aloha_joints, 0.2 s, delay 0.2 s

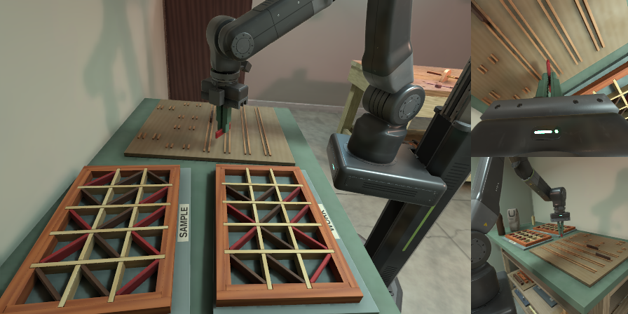R joints -31 37 84 -2 61 -38, 520 195 77, -2 -5 -100, -95 33 0, 5. Torso joints 438. Camera 388 796 368, 13 -84 -53, -98 -20 8
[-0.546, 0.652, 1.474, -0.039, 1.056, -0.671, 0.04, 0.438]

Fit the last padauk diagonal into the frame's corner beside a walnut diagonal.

[-0.741, 0.673, 1.438, -0.028, 1.096, -0.377, 0.00, 0.438]
